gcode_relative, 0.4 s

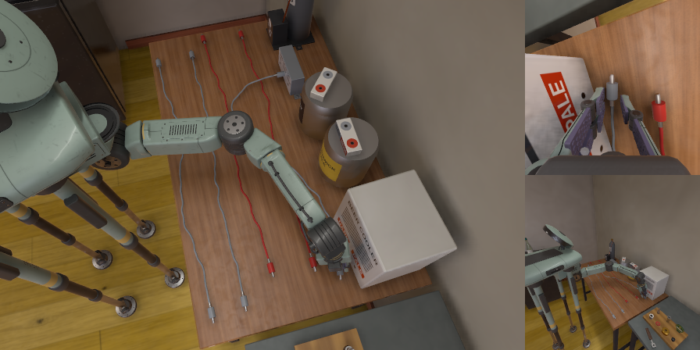R 585 -605 31, 20 -19 -96, -81 53 -27, 26. Base. Camera 279 -676 1100, 24 36 -90, 82 -57 -1

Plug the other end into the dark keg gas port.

G91 G1 X1.6 Y-1.5 Z-5.5
